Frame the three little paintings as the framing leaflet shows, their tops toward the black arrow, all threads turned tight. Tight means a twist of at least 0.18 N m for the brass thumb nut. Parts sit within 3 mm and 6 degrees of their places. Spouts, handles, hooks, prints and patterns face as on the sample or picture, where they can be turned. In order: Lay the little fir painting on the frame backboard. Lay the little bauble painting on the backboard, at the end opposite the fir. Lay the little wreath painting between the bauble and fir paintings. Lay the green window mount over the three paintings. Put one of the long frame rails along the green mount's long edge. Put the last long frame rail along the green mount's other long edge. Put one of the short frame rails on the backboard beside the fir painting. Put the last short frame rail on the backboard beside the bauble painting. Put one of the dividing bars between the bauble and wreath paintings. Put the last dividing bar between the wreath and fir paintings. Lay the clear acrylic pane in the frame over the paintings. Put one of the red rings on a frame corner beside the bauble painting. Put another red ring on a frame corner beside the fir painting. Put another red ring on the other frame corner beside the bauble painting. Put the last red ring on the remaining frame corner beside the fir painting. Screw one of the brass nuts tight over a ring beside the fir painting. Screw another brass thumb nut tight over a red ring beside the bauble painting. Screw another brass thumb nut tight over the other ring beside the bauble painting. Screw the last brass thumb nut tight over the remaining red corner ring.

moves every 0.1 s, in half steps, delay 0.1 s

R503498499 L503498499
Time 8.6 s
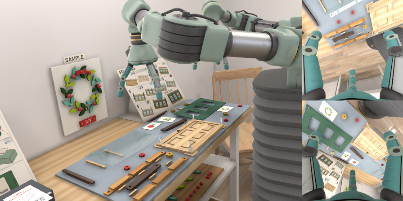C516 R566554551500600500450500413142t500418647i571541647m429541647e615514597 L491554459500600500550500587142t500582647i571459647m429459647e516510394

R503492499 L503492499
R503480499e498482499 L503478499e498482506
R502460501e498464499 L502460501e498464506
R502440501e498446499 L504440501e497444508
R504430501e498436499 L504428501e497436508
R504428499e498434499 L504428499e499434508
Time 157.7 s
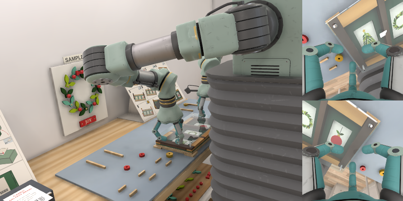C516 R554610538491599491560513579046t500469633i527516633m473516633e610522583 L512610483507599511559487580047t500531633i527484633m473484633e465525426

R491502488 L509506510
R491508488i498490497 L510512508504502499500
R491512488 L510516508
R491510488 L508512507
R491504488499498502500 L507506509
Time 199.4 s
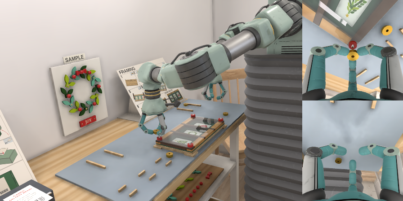C516 R573605585500600500587500550032t500476632i521512632m479512632e619528635 L496607493500600500551500414021t500520632i516492632m484491632e529535432

R420506576499476502500 L513508500
R401508595499472502500 L506506500
R390508603500470500500 L504510501
R392508604502470501500
R399506596502472501500
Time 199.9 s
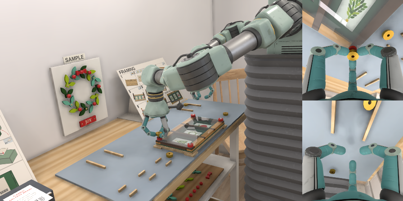C516 R557607599500600499578500562036t500474633i523513632m478513632e615525632 L498610493499600500551500414021t500520632i516492632m484491632e530537431

R420504578501476503500
R442502556501482503500
R469502534 Lm503503498
hold
R498498506
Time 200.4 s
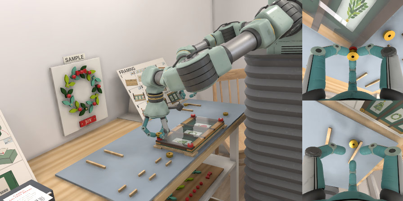C516 R540609614500600500568500574036t500474633i523513632m478513632e606526625 L498610493500600500551500414021t500519632i516492632m484491632e530537431

hold
hold
R503496499500500500500
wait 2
R504514499
R504530499
R504544499
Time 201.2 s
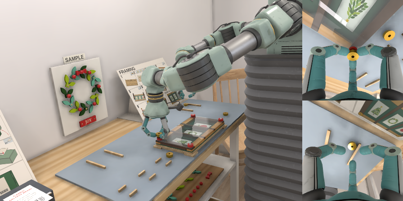C516 R540610615500600500567500574036t500474633i523513632m478513632e606526624 L498610493500600500551500414021t500520632i516492632m484491632e530537431

R504542499
R504538499500498500500
R504532499
R504522499
Rt500505500i496498500m503498500
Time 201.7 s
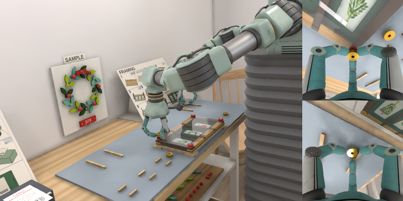C516 R540618614500600500567500575036t500474633i523513632m478513632e605532622 L498610493500600500551500414021t500520632i516492632m484491632e530537431

Rt500506500m504497500
Ri496498500
Rt500504500i496498500m504498500
Ri496498500m504498500
Rt500503500i496498500m504498500
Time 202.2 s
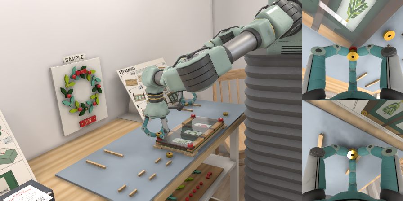C516 R540619615500600500566500575024t500481633i518510633m482510632e605533621 L498610493500600500551500414021t500520632i516492632m484491632e530537431

Rt500500499i498499499m502499499
Rt500501498i497498498m503498498
R503498499
R500498494t500503499i496498498m504498498
R498498487
R498498482
R498498480t500501500i498498499m503498499
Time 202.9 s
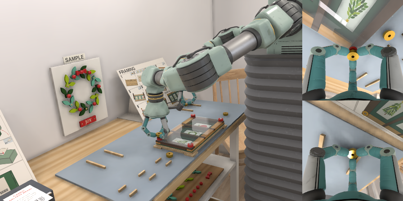C516 R540619614500600500567500575020t500482632i515509632m484509632e605533621 L498610493500600500551500414021t500520632i516492632m484491632e530537431

R499498485i499499500m501499500
Rt500499500i501500500m499500500
Rt500497500i502501500m498501500
Rt500496500i503502500m497502500
Rt500496500i504502500m496502500
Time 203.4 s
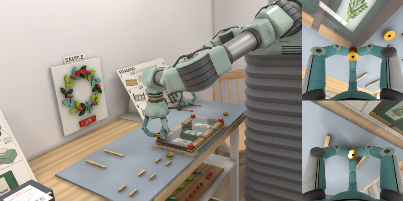C516 R539619611500600500566500575022t500481632i516510632m484510632e604533620 L498610493500600500551500414021t500520632i516492632m484491632e530537431

R504498501t500497500
Rt500498500 Li495502497
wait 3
Ri501500500m499500500
hold
R503502499
R503506499t500504500i496498500m504498500
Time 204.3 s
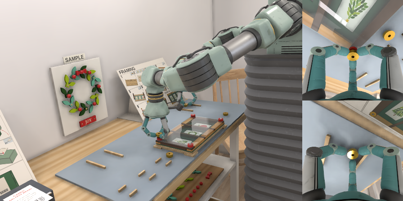C516 R539619611500600500566500575031t500476632i521512632m479512632e604533620 L498610493500600500551500414021t500520632i515492632m484491632e530537431

R503506499t500505500
Ri496498500m504498500
Rt500503500i496498500m504498500
Rt500499500i499500499m501499499
R504498501t500501499i497498498m504498498
R504494501t500502498i495497496m505497496
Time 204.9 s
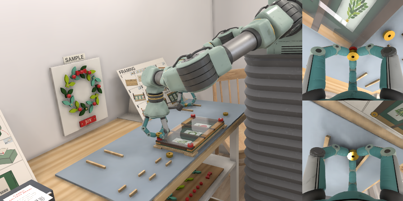C516 R539620611500600500566500575022t500481632i517510633m483510633e604534619 L498610493500600500551500414021t500520632i515492632m484491632e530537431

R504478499i495497497m505498497
R503456497500498500500t500503499m505497498
R503436486500486500500t500503499i495498498m505498498
R504430472500468500500
R503444448498442499500
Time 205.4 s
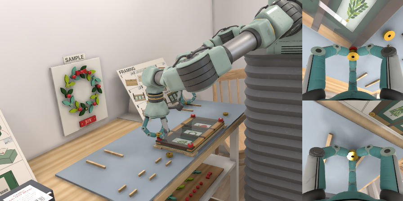C516 R539616611500600500565500576021t500481632i516509632m484509632e604530621 L498610493500600500551500414021t500520632i515492632m484491632e530537431

R503466431498420499500
R504484417498406499500
R503492414500402500500
R501494411500400500500
R501494411500400500500
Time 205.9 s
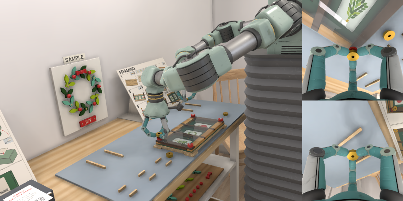C516 R539609598500600499519501598021t500481632i516509632m484509632e601524620 L498610493500600500551500414021t500520632i515492632m484491632e530537431

R503494412500400500500
R503494412500400500500e472496460
R503494412500400500500
R503492412500400500500
R503492412500400500500
